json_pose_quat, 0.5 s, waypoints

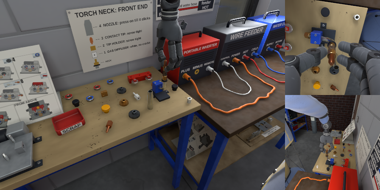R 641 -111 999, 0 0 -100, -100 8 0, 20, tips 0 -22 177, 15 20 178, -15 20 178. Base. Camera 183 326 1320, 66 -45 -60, -58 -81 -3
{"arm": {"position": [0.641, -0.111, 0.999], "rotation": [0.001, 0.678, -0.735, 0.000], "gripper": 0.020, "thumb": [0.000, -0.022, 0.177], "index": [0.015, 0.020, 0.178], "middle": [-0.015, 0.020, 0.178]}, "base": [0.000, 0.000, 0.000]}

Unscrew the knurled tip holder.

{"arm": {"position": [0.636, -0.108, 1.000], "rotation": [0.004, 0.273, -0.962, 0.002], "thumb": [0.000, -0.023, 0.176], "middle": [-0.015, 0.021, 0.178]}}
